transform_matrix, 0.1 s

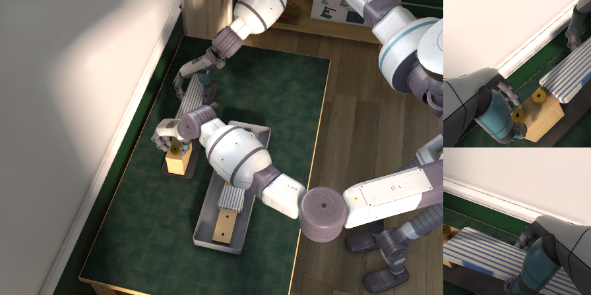R 741 -480 117, 14 28 -95, 89 -46 0, 63, tips 21 11 153, 30 96 154, 6 95 154. L 854 -257 140, 0 0 -100, -75 66 0, 40, tips 21 -28 153, 30 -88 155, 6 -88 154. Base. Camera 942 725 1503, -14 -56 -82, -96 27 -2
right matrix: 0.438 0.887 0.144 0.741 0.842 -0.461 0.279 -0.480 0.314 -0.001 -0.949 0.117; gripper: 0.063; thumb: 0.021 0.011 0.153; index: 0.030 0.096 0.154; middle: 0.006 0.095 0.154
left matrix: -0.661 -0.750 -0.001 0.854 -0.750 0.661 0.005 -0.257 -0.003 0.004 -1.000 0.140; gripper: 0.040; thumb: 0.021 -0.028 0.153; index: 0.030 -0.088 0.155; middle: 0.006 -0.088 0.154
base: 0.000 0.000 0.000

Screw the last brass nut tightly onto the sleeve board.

right matrix: 0.441 0.886 0.141 0.741 0.842 -0.463 0.276 -0.480 0.310 -0.003 -0.951 0.109; gripper: 0.049; thumb: 0.023 0.047 0.148; index: 0.029 0.074 0.150; middle: 0.006 0.084 0.152
left matrix: -0.660 -0.751 -0.003 0.855 -0.751 0.660 0.007 -0.257 -0.003 0.006 -1.000 0.139; middle: 0.006 -0.088 0.155
